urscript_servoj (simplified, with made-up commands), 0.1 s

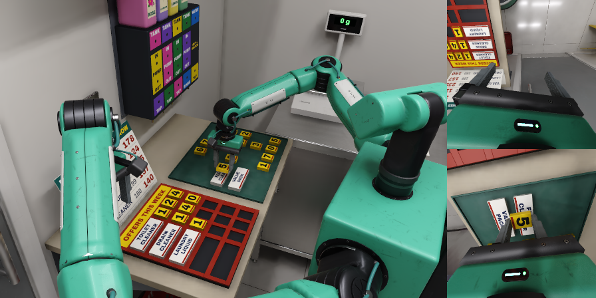R joints 112 41 -115 105 -77 76 -45, 573 -202 967, 0 0 -100, 97 23 0, 43. L joints 128 59 -99 99 -67 110 -137, 520 359 1211, 0 0 -100, 0 100 0, 110. Torso joints 594. Camera 65 701 1730, 41 -72 -56, -85 -52 5
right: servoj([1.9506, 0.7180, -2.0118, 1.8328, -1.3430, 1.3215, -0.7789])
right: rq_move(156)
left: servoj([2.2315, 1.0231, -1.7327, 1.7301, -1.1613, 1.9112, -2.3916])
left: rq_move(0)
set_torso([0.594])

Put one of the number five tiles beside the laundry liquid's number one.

right: servoj([1.9507, 0.6068, -2.0021, 1.8551, -1.3266, 1.2904, -0.6472])
right: rq_move(179)
